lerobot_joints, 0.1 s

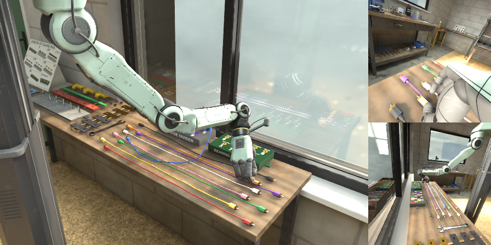R joints -21 35 49 -40 -108 146, 645 43 21, 24 -26 -94, -55 -83 9, 12, tips 22 34 129, 23 79 131, 8 52 89, -14 49 80. Torso joints 686. Base. Camera 182 -883 742, 19 88 -44, 98 -21 0
{"j1.pos": -20.9, "j2.pos": 35.1, "j3.pos": 49.1, "j4.pos": -40.0, "j5.pos": -107.8, "j6.pos": 145.6, "grip.pos": 10, "thumb_x.pos": 21.8, "thumb_y.pos": 34.2, "thumb_z.pos": 128.7, "index_x.pos": 23.2, "index_y.pos": 78.5, "index_z.pos": 130.5, "middle_x.pos": 7.7, "middle_y.pos": 51.9, "middle_z.pos": 89.0, "ring_x.pos": -13.6, "ring_y.pos": 48.6, "ring_z.pos": 79.8, "t1.pos": 685.9, "forward.pos": 0.0, "left.pos": 0.0, "turn_left.pos": 0.0}

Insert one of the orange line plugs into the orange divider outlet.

{"j1.pos": -20.2, "j2.pos": 37.1, "j3.pos": 43.2, "j4.pos": -39.5, "j5.pos": -104.2, "j6.pos": 147.7, "grip.pos": 11, "thumb_x.pos": 21.8, "thumb_y.pos": 34.1, "thumb_z.pos": 128.7, "index_x.pos": 23.0, "index_y.pos": 78.8, "index_z.pos": 130.3, "middle_x.pos": 7.4, "middle_y.pos": 52.3, "middle_z.pos": 88.8, "ring_x.pos": -13.6, "ring_y.pos": 48.3, "ring_z.pos": 79.1, "t1.pos": 685.9, "forward.pos": 0.1, "left.pos": 0.0, "turn_left.pos": 0.0}
